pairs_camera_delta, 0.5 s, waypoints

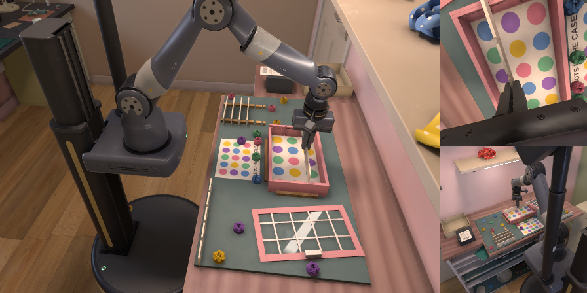R 268 -5 984, -1 74 67, -99 -8 8, 3. Base. Camera 734, 0 -75 -66

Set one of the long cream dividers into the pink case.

position x=-2 y=+4 z=+2 grip=+1 | base forward=+0 left=+0 turn_left=+0.0
